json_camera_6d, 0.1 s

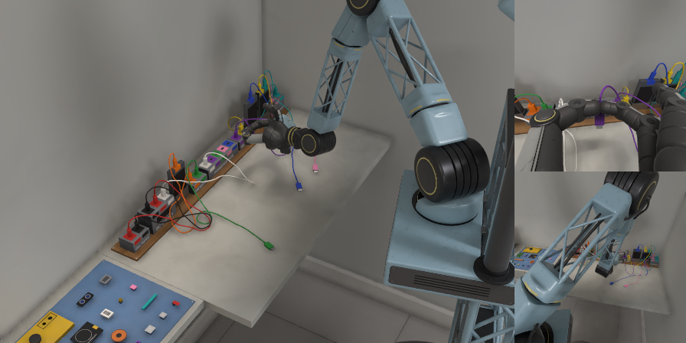R -24 -137 2304, -72 -17 67, 66 -48 58, 0, tips 0 -11 158, 30 97 175, 0 8 161, -30 97 175. Base. Camera 2290, -2 -79 -61
{"arm": {"position": [-0.024, -0.137, 2.304], "rotation": [-0.219, -0.861, -0.458, 0.656, -0.478, 0.584], "gripper": 0.000, "thumb": [0.000, -0.011, 0.158], "index": [0.030, 0.097, 0.175], "middle": [0.000, 0.008, 0.161], "ring": [-0.030, 0.097, 0.175]}, "base": [0.000, 0.000, 0.000]}

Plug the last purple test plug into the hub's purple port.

{"arm": {"position": [-0.058, -0.138, 2.331], "rotation": [-0.079, -0.797, -0.599, 0.685, -0.480, 0.549], "gripper": 0.000, "thumb": [0.000, 0.010, 0.143], "index": [0.030, 0.095, 0.176], "middle": [0.000, -0.026, 0.133], "ring": [-0.030, 0.095, 0.176]}, "base": [0.000, 0.000, 0.000]}
